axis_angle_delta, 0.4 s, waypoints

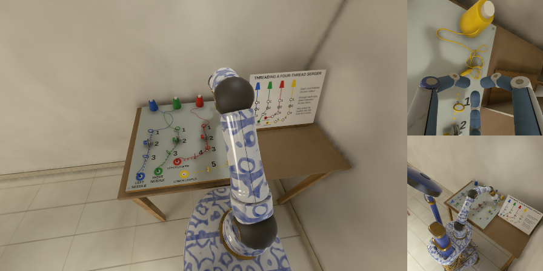R 668 -77 848, 31 -38 -87, -30 -91 30, 21, tips 0 -18 133, 16 10 133, -16 10 133. Base. Head -6 51. Camera 15 142 1426, 62 -7 -78, -11 -99 0

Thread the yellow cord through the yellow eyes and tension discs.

position: 3.7 -1.8 -2.4; rotation: -0.20 -0.71 -0.67 9.3; gripper: 2.2; thumb: 0.0 0.0 0.0; index: 0.0 0.0 0.0; middle: 0.0 0.0 0.0
head: 0.1 0.0
